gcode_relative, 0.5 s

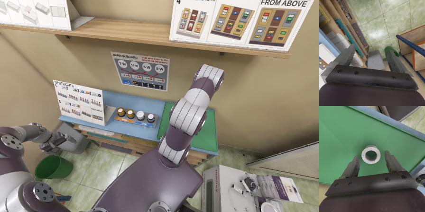R 126 -439 67, -1 1 -100, 42 91 1, 73. L 536 228 130, 0 0 -100, 0 100 0, 94. Base. Head -42 53. Camera -3 -51 822, 45 -41 -80, -67 -74 0

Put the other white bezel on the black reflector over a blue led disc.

T1 G91 G1 X1.3 Y-3.7 Z-23.6 A-0.3 B-0.4 C0.1 S72.7
